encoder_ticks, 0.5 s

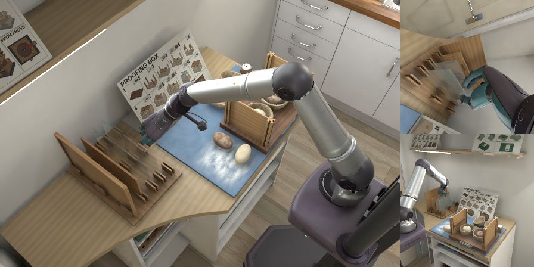R joints -15 42 1 81 -120 -36 44, 656 260 227, 53 4 -85, -10 99 -2, 22, tips 15 28 124, 24 65 125, 6 65 125, -10 40 66, -22 39 59. Torso joints 812. Base. Camera 37 675 1283, 39 -42 -82, -74 -67 -1
1881,2528,2059,2974,686,1644,2543,22,15,28,124,24,65,125,6,65,125,-10,40,66,-22,39,59,812,0,0,2048

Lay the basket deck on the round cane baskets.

1732,2744,1955,2618,613,1597,2821,22,15,29,124,24,65,125,6,65,125,-10,40,66,-21,39,60,813,0,0,2048
